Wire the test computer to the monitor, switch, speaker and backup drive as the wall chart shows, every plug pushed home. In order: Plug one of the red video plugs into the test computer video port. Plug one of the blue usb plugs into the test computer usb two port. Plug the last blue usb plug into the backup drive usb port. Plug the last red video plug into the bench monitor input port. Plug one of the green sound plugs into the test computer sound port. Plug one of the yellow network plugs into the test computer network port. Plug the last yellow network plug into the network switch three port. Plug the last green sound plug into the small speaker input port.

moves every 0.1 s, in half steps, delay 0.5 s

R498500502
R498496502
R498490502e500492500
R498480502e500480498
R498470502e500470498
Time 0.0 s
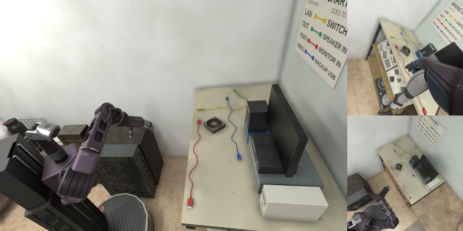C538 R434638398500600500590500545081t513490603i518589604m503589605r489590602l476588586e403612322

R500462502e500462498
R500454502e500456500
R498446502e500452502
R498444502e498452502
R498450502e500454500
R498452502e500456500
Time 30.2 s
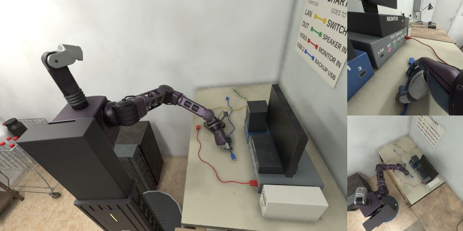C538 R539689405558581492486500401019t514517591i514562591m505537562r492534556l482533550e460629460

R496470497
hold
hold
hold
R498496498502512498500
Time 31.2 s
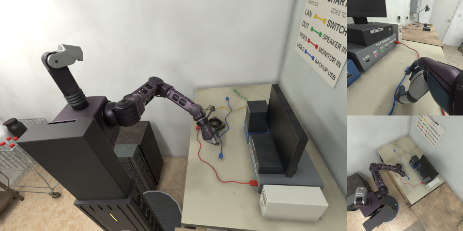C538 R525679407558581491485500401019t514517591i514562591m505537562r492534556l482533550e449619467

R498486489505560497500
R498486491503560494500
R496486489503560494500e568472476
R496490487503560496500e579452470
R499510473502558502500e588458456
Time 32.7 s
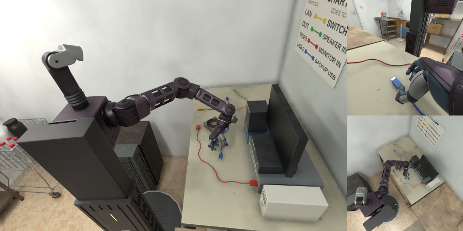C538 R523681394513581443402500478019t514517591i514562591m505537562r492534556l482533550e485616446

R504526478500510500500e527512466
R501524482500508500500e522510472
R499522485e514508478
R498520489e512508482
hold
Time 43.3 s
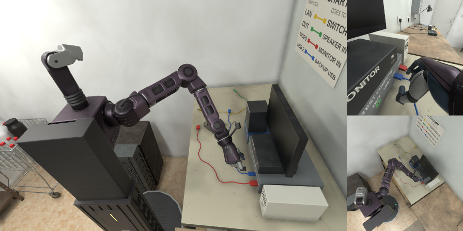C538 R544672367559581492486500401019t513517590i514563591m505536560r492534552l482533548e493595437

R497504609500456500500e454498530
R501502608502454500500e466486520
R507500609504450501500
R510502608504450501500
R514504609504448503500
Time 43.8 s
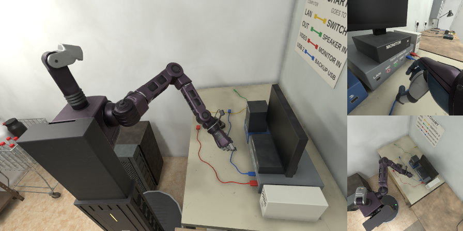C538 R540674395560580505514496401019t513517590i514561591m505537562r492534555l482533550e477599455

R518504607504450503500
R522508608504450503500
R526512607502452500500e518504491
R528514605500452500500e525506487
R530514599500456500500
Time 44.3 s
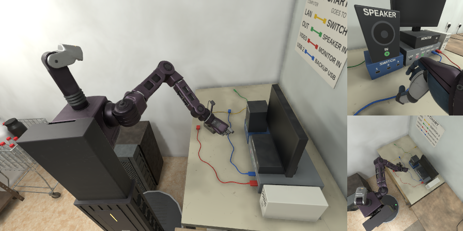C538 R541675424552580530553497415019t513517590i514561591m505537562r492534555l482533550e467597461

R529514591500460502500
R523510572500468500500
R515506548502478500500
R508502522502488500500
hold
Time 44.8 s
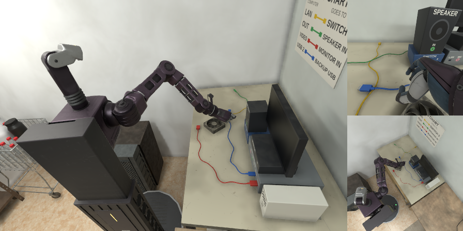C538 R547678452533581549584499445019t513517590i514561591m505537562r492534555l482533550e469597460

hold
hold
hold
hold
hold
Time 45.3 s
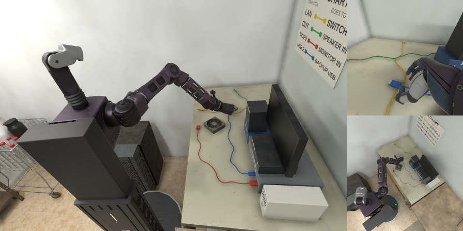C538 R552681469519581556594500467019t513517590i514561591m505537562r492534555l482533550e475599456

hold
R500512508t500502500i500498500
R504524519498498500500t501508498i501492497m500500499r500500498l501500499
R506528522t500503499i500497499m499500500r500501500l501500500
R505524517t501509497i501492497m500500498r500500498l500500499
R502522513t500497501i499503502m500500501r500500501l500500501
R500518510
R499510504
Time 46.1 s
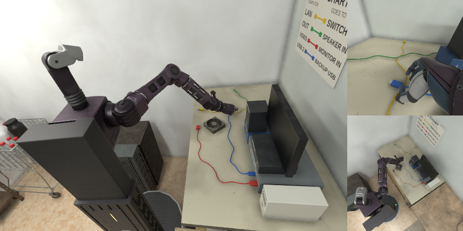C538 R553683470519581556595500468017t513518590i514560591m505537562r492534555l482533550e475600456

R500508502t499496502
Rt500499501
hold
hold
R498502500t500505500i501495500
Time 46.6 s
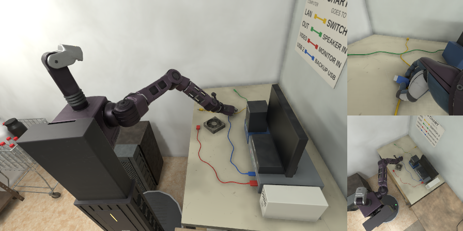C538 R554688474519581556595500468013t515521589i514558591m505537562r492534555l482533550e475607456

R498504500
Ri501495500
Rt500502500i501495500
Rt499499499i500495500e498512502
R500504500i500495500
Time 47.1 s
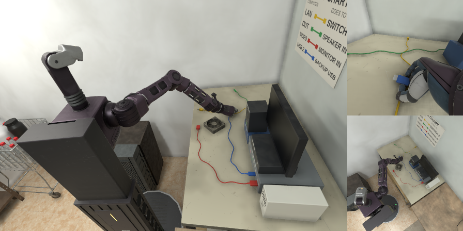C538 R554689474519581555595500468016t514520591i514559592m505537562r492534555l482533550e475608456

Ri500495500
Ri501495500
R498504500t500504499i501497498
Rt500509498i501493496m500500498r500500498l500500498
Rt501512496i502490493m500500497
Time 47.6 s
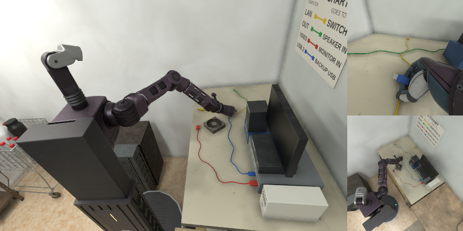C538 R554689474519581555595500468010t515521591i515551592m505537562r492534555l482533550e475609456

Rt500511496i502490494r500500497
Rt500511496i502489494m500500497l501500498
R498492500r500500498
R498474500m500500497r500500498l501500498
R498460500t500509496i499490495r500500498l500500498
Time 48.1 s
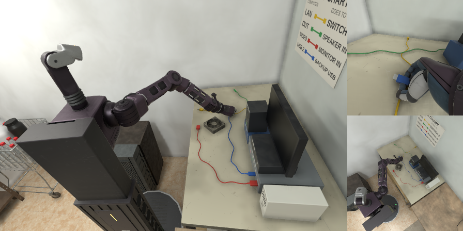C538 R554689475519581555595500468007t515523590i515548592m505537561r492534554l482533549e475609456

R496456499t501506497i498492496m500500498r500500498
R496466499t501505498i498493497m500500498r500500498l500500498
R498480500m500500498r500501498
Ri500492496m500501498l500501499
hold
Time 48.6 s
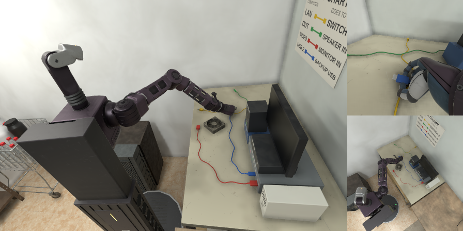C538 R555686475519581555595500468006t514524591i519548592m505537556r492534551l483533546e475608457

hold
Rr499501499l500501499
hold
hold
hold
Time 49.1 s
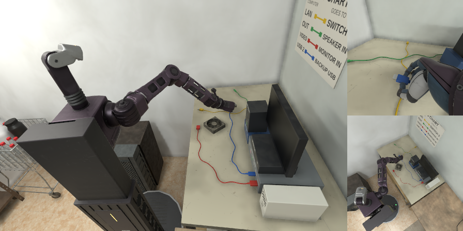C538 R554681475519581555595500468006t515524591i516549593m505538553r492534548l482534544e474601457

hold
R485484483500512500500
R473468462502526500500
R458450441502540498500t500506497r500501500
R451442427502550498500t500507497i501490495
R451440417503554496500t500508496i501489494
R452446409503552496500t500509496i502488493
R461460399502546498500t500510496r500500499
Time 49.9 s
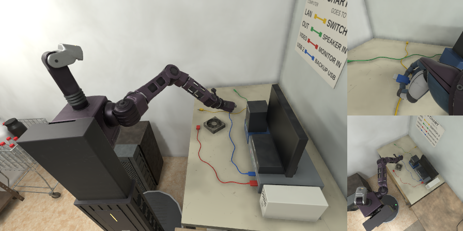C538 R554680474520581555594500466007t515524591i516549593m505538553r491535547l482535543e473601458

R468472392500540500500t500511495i503487492
R473486385500534500500
R478494384500528500500e525490488
R480500384500526500500t500509496i502488493e538494483
R482500384500526500500t500506497i502491495m500500499e545498480
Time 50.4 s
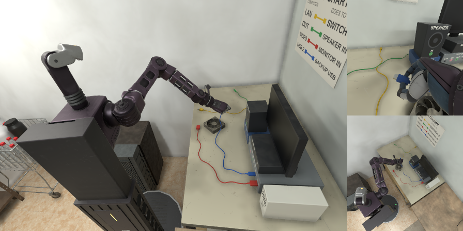C538 R543667455542579544573500431006t515525591i515549593m505538553r491536548l482535543e458590464

R479498386498526500500t500504498i500492496e545500480
R479498386498526500500t501505498m500499500
R481500386500526500500m500500501
R481500386500526500500m500500501
R481498386500524500500
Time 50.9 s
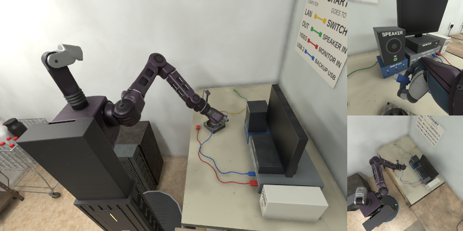C538 R537663427553579531550500414006t514525591i517549593m505538553r491536547l482535543e460586462

R479498386500524500500
R479498386500526500500e569502440
R481500386498526500500
R483502387498526502500
R487506388499528504500
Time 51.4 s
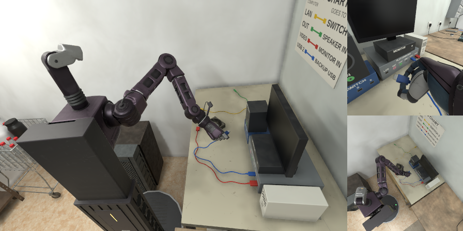C538 R532663397559579518530500404006t514525591i516549594m505538553r491536547l482535543e473587455

R495512391498528508500
R505522391497530514500
R513530392498530520500t501507497i501491495
R518534398502530523500t501508496i501490494
R522536407502528523500t501509496i502489494
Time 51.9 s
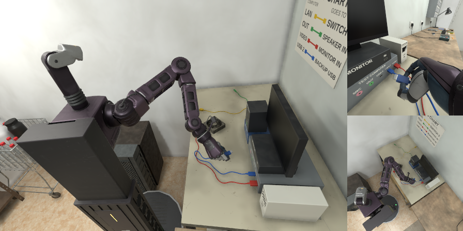C538 R527664368561579505508500400006t514524591i516549593m505538553r491536547l482535543e490589440

R526536417501526518500t501510495i503488493m500500499
R531532445500518512500t501511495i503487492
R536530472501508506500i502486492
R537526489t501509496i503488493
R533522496t500506497i502491495
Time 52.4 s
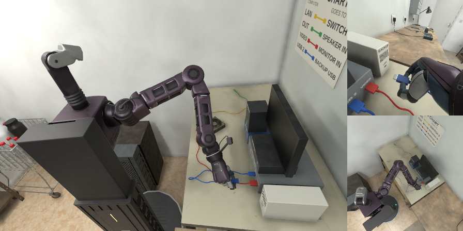C538 R529670340549587490482499402006t514525591i515549593m505538553r491536547l482535543e502591418

R521512498t500505498i501492496
hold
Rm500500501
hold
Rr500500501
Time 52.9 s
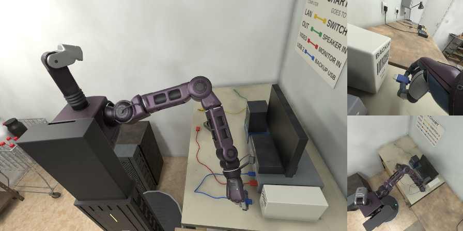C538 R536679326538591486470498405006t514525591i515549593m505538552r491536547l482535543e507594400

R498500502
R500500502
R502500502498504500500
R506502503498506500500
R508502502498508500500
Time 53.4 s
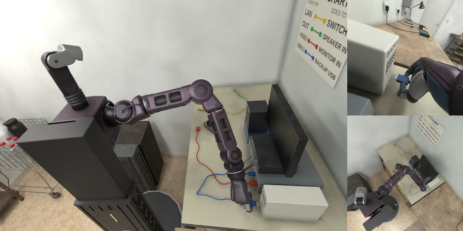C538 R539681326538591486470498405006t514525591i515549594m505538553r491536547l482535543e507596399

R510502502498508498500
R508500502
R504498501
R502498502
R501498504500498500500
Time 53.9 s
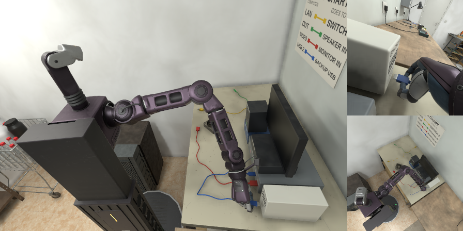C538 R540682326538591484467497406006t514525591i515549594m505538553r491536548l482535543e507597399

R502498502500492500500
R500498498500484500500
R501498494500480500500
R503498494500482500500
R503498496500488500500
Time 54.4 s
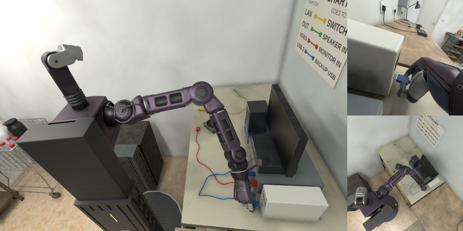C538 R542682326538591482464497407006t514525591i515549594m505538553r491536548l482535543e507598398

Rt500506497i502490494
Rt500507497i502489494r500500499
Rt501508496i503488493
Rt501509496i503487493m500500499
R499500504499504494500t502516492i504482487m500499500
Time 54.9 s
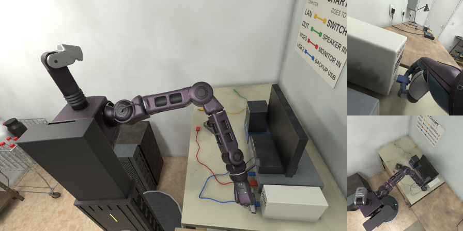C538 R543682325540591488477497403006t514525591i515549594m505538553r491536548l482535543e507598398

R499500504499508484500t504523486i506476480r500500501l500500501
R499500504499512475500t504524485i506475479
R499500506497514471500t505525484i506476480m500501500r500501500
R501500504498512477500l500500499
R504498503498506487500
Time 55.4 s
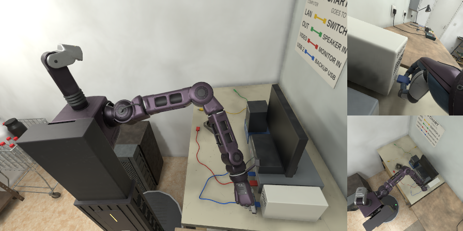C538 R543682324540591488478497403006t513525591i515549593m505538553r492536547l482535543e507598397

R508498502
R512498502
R514498501
R518498501
R520498502
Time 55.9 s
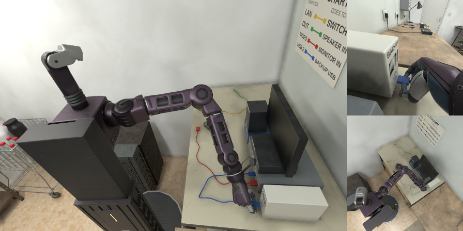C538 R543682325555582482469501405005t511525591i515548592m505538553r492536547l481535543e507605404

R522498502
R524498503
hold
hold
hold
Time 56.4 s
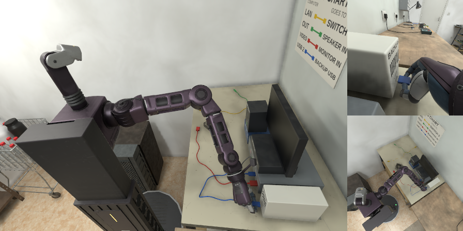C538 R544682325555581482468501405004t510526591i515549593m505538553r492537547l481535542e507606404

R516498501
R514498503500496498500
R510498502
R508498502500496500500
R512498502504500499500
R516498501507504497500
R520498502498498500500
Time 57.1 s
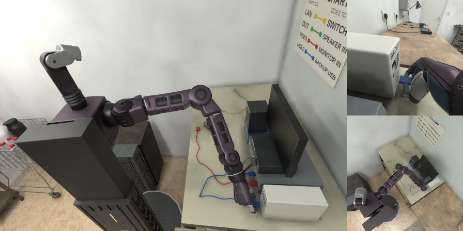C538 R545682325556581482468501405004t508527590i515549593m505538553r492537547l481535542e507606403

R524498503485488503500
R526498503
R524498501500498498500i507473479
R514500503507504497500
hold
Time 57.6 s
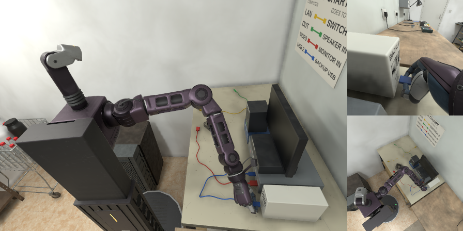C538 R545682325556581484467504406004t508527590i515549593m505538553r492537547l481535542e507604402

hold
R504498503500496500500
R495498503500492500500
hold
hold
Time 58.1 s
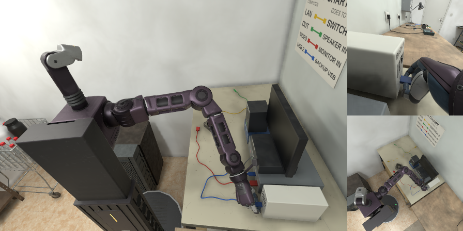C538 R547682324556581483470500405003t508528589i515549593m505538553r492537547l481535542e507607403

hold
Rt507520488i506476482r500499500l500500501
Rt505509496i502489492m500499504r500498502
Rt504495501i500507497m500498506r500498506l501499504
R500496502t504490500i499514498m500500506r500498507l501498506
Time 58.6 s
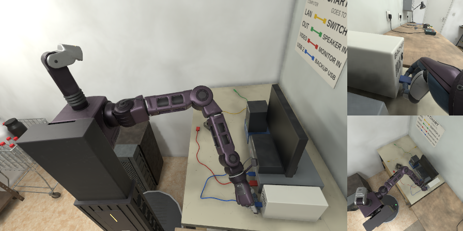C538 R546682325557581484473500404003t510528590i515549593m505538553r492537547l481535542e507606403

Rt504488500i499514498r500499507l501498506
Rt501490501i499510500m500501504r500500505l500499504
Rt500496500i500503500m500499503
Ri500499500m500499503r500500502
Rt500501500
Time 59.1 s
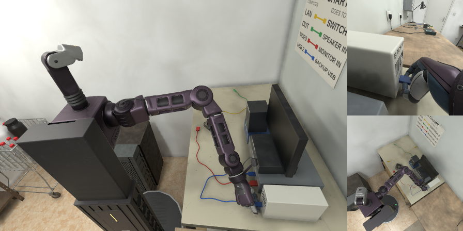C538 R546682325557581485473501404005t510527590i515551592m505537556r492535549l482535544e507606403

hold
R491488502
R481470504i500500501
R472456517500498500500r500500499e494458519
R465454532
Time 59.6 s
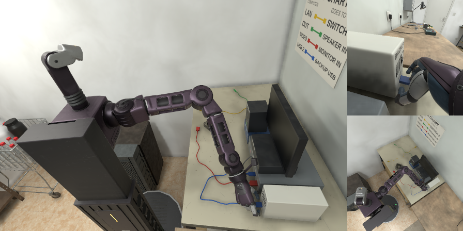C538 R546682325557581484473500404023t514515590i514564591m505537562r492534556l482533550e507606403

R464466558498498502500m500500499
R467486587497496504500r500500499
R467502606495496505500
R466508614495496505500
R465508616495492505500
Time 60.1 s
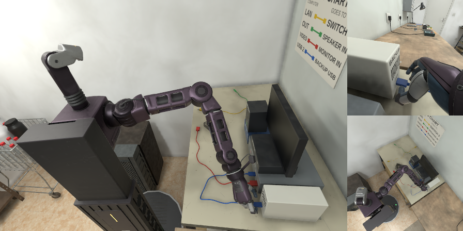C538 R543677326557581485473500404022t514516591i514563592m505536563r492533557l482533550e506601406

R466508614495488505500
R470508614493480503500
R474510615492468500500
R479510610490456498500
R481510606491446496500
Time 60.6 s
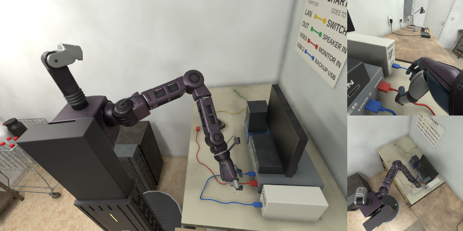C538 R535674348555582484476497403022t514516591i514563592m505537562r492533556l482533550e499599428

R482510604491440492500
R482510602491438492500e395566547
R478508602495438493500
R471508596501440494500
R460508590505440497500
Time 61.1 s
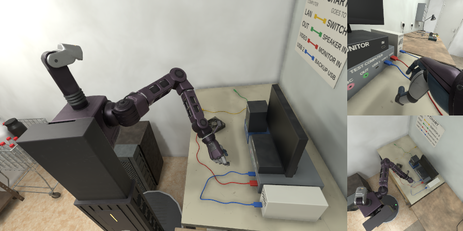C538 R529676377557582491499490401022t514516591i514563592m505537562r492533556l482533550e479606454

R447508583507438503500
R439506582511438508500
R438506580510440510500e457518500
R440506578510442512500e467512500
R441506574508444512500e483498503
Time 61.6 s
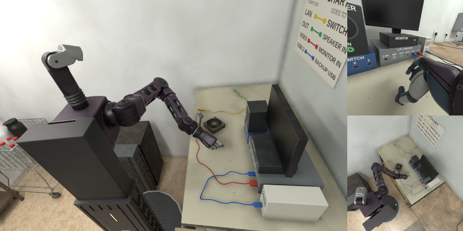C538 R524678404559579518549483414022t514516591i514563592m505537562r492533556l482533550e452621466

R449504563506452511500e495490503
R462502548504464509500e506486503
R478500528503478507500e507488503
R491498513e510490502
hold
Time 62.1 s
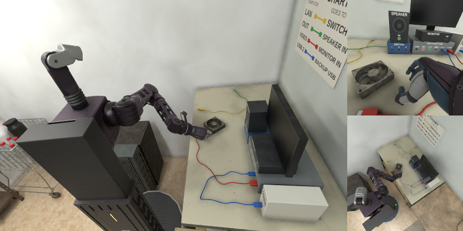C538 R509680427535579550587493451022t514516591i514563592m505537562r492533556l482533550e437628467

R498500500
hold
R498500500t500501500i500499500
R498510508502498498500t500505499i500495498r500500499l500500499
R499522516t500501500i500499500r500501500l501500500
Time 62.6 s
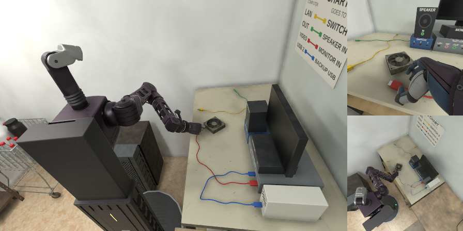C538 R501681438515579559597500476022t514516591i514563592m505537562r492533556l482533550e437625468

R501528518t500505499i501495499m500500499r500500499l500500499e498502500
R501526516t500499501i500501501m500500501r500500501l500500501e506496501
R500522512t500499500m500500501e506498499
R500518508
R499512504
Rl500500499
